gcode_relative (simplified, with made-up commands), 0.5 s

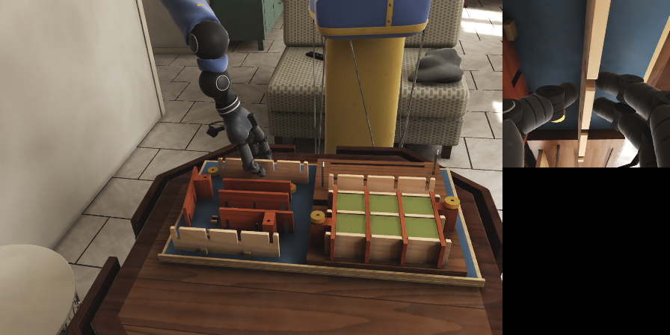R 791 -324 814, -5 34 -94, -100 4 6, 16, tips 0 -20 176, 15 19 177, -15 18 178. Camera 1769 -151 1493, -81 -16 -57, -14 99 -8

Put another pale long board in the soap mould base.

G91 G1 X-0.2 Y-0.7 Z-3.3 A0.0 B0.0 C0.0 S1.9
M100 (thumb) 0.0 7.8 0.6
M100 (index) 0.0 -7.9 0.7
M100 (middle) 0.0 -7.2 0.0
